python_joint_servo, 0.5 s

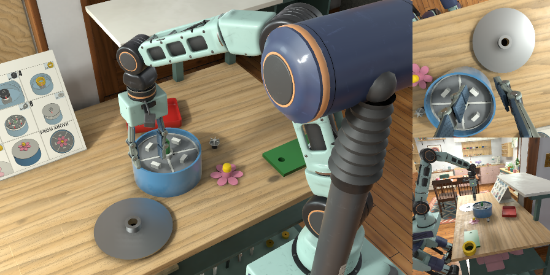R joints -19 17 10 99 -3 64 30, 445 214 148, -1 1 -100, 0 100 1, 55. Torso joints 221. Camera -370 543 932, 65 -40 -64, -53 -85 -1
arm.servo_j([-0.334, 0.300, 0.167, 1.728, -0.045, 1.120, 0.516])
arm.gripper.move(0.055)
torso.move(0.221)

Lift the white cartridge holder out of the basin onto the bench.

arm.servo_j([-0.204, 0.351, 0.115, 1.614, -0.034, 1.180, 0.328])
